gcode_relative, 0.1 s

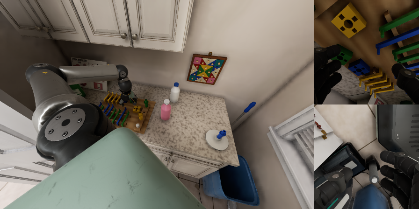R 60 -326 559, -1 0 -100, 0 100 0, 40, tips 0 -30 145, 23 28 146, 0 28 146, -23 28 146. L 348 610 1071, 10 33 -94, -99 11 -6, 74, tips 0 47 145, 23 -45 147, 0 -45 147, -23 -45 147. Base. Head 45 48. Camera 107 57 1665, 47 47 -74, 70 -71 0

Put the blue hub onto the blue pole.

T1 G91 G1 X0.0 Y0.0 Z0.0 A0.0 B0.0 C0.0 S40.1
T2 G91 G1 X-5.3 Y12.3 Z-7.6 A0.0 B0.1 C5.0 S74.2
